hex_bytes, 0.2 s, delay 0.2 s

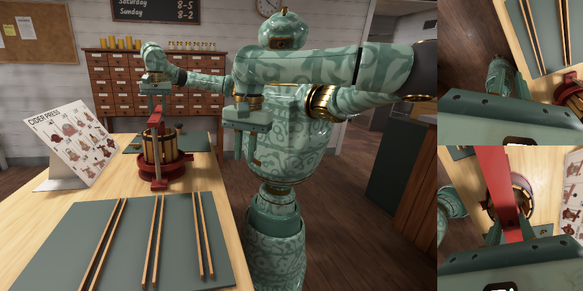R -235 184 828, -1 100 -1, -99 -1 -15, 36. L 69 214 490, 0 100 0, -89 0 46, 22. Base. Camera 442, 1 36 93, 100 -2 0

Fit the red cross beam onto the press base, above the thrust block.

80B803840800800800C3E800800800800800800CD2800800800
